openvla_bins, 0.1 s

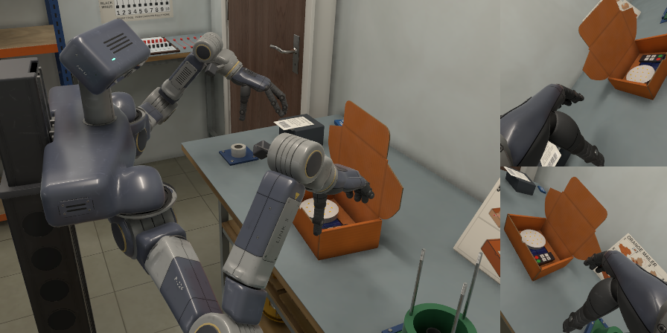R 165 86 954, 15 79 59, 66 -53 54, 96, tips 15 -12 123, 21 106 124, 4 106 125, -13 107 122, -28 104 102. L 35 -147 1394, 21 88 42, -96 10 28, 96, tips 15 13 123, 21 -102 125, 4 -107 125, -12 -108 121, -28 -103 103. Base. Camera 727, 0 -88 -47

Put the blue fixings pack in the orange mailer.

128 128 128 128 128 128 255 128 128 128 128 128 128 128 128 128 128 128 128 128 128 128 128 128 128 128 128 128 255 128 128 128 128 128 128 128 128 128 128 128 128 128 128 128 128 130 127
